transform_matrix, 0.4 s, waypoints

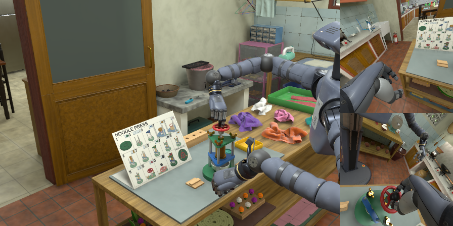R 512 -162 288, 0 -1 -100, -38 92 -1, 9, tips 15 30 124, 16 65 125, 7 44 66, -10 40 59, -21 40 54. L 441 300 234, 7 -42 -91, -99 -17 0, 15, tips 15 -26 124, 15 -68 125, 7 -43 74, -10 -40 66, -22 -39 59. Base. Camera 317 1412 978, 25 -89 -37, -97 -26 -3
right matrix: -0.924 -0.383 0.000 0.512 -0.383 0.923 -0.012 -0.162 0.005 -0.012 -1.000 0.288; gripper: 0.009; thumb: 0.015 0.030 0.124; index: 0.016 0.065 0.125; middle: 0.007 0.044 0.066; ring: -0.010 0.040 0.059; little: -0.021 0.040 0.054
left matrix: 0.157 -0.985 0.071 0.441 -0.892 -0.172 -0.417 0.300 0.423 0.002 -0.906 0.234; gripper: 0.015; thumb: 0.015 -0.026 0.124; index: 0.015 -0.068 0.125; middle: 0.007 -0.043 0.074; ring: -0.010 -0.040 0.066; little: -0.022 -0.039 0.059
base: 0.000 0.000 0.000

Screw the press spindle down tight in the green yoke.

right matrix: -0.933 0.360 0.002 0.512 0.360 0.933 -0.005 -0.161 -0.004 -0.004 -1.000 0.287; gripper: 0.000; thumb: 0.016 0.043 0.121; index: 0.016 0.054 0.122; middle: 0.007 0.044 0.063; ring: -0.010 0.041 0.057; little: -0.021 0.041 0.052
left matrix: 0.157 -0.985 0.071 0.441 -0.893 -0.172 -0.416 0.301 0.422 0.002 -0.906 0.234; middle: 0.007 -0.044 0.074; little: -0.021 -0.039 0.059
